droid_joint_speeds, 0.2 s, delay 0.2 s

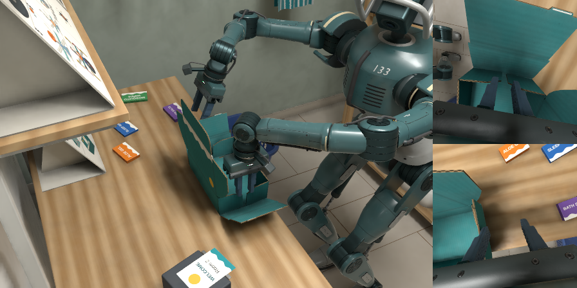R joints 93 42 -82 95 -105 86 -127, 564 -198 994, 38 -1 -92, -1 -100 1, 57. L joints 102 18 -107 69 -76 82 -43, 561 103 934, 2 2 -100, 100 -2 2, 25. Torso joints 345. Base. Camera 996 892 1840, -31 -70 -64, -91 42 -2

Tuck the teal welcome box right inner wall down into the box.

[-0.04, -0.34, -0.06, -0.02, -0.22, -0.07, 0.33, 0.48, 0.00, -0.01, 0.00, 0.00, 0.00, 0.00, 0.00, 0.75, -0.001, 0.000, 0.000, 0.00]
